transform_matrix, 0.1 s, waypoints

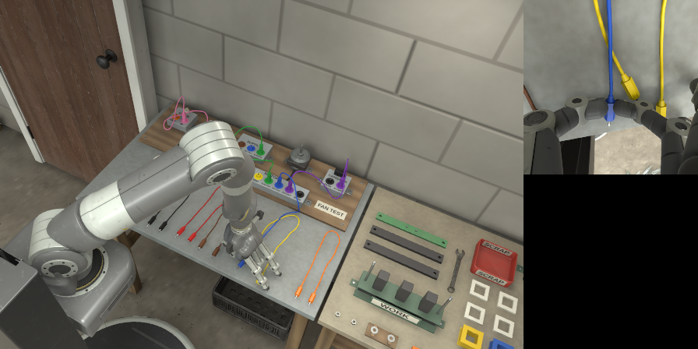R 419 -254 10, -2 -10 -99, -18 -98 10, 5, tips 0 -16 158, 30 108 169, 0 13 160, -30 107 170. Base. Camera -219 -559 1289, 59 25 -77, 46 -89 6
matrix: 0.983 -0.183 -0.020 0.419 -0.184 -0.978 -0.102 -0.254 0.000 0.104 -0.995 0.010; gripper: 0.005; thumb: 0.000 -0.016 0.158; index: 0.030 0.108 0.169; middle: 0.000 0.013 0.160; ring: -0.030 0.107 0.170
base: 0.000 0.000 0.000

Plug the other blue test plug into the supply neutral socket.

matrix: 0.983 -0.181 -0.019 0.419 -0.182 -0.978 -0.102 -0.254 0.000 0.104 -0.995 0.020; gripper: 0.000; thumb: 0.000 -0.008 0.154; index: 0.030 0.100 0.173; middle: 0.000 0.000 0.153; ring: -0.030 0.101 0.173
